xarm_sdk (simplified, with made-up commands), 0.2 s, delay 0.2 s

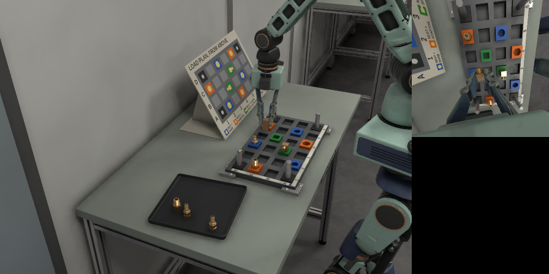R 423 138 120, -1 0 -100, -91 -41 1, 19. Base. Camera -336 1234 871, 59 -62 -53, -74 -67 -4
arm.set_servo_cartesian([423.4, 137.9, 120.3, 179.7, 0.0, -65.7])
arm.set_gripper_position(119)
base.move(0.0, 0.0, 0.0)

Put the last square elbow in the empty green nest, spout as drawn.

arm.set_servo_cartesian([409.6, 93.0, 80.3, 179.6, -0.4, -74.3])
arm.set_gripper_position(55)
base.move(0.1, -0.2, 0.0)
